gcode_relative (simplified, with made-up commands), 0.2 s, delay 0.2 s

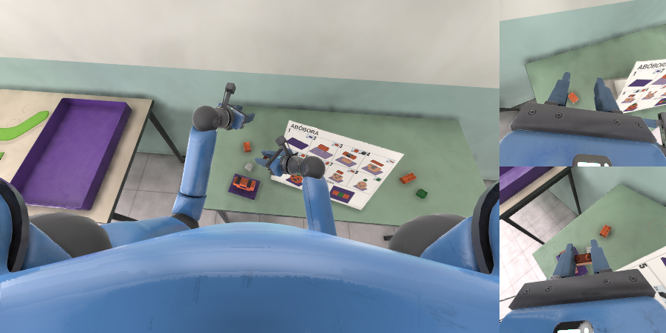R 437 -45 207, 48 62 -62, 78 -63 -2, 31. L 574 18 296, 61 -46 -64, -60 -80 0, 46. Base. Camera 90 0 891, 41 0 -91, 0 -100 0

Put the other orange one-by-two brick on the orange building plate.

T1 G91 G1 X-9.2 Y38.0 Z-29.2 A-0.2 B0.0 C5.8 S0.1
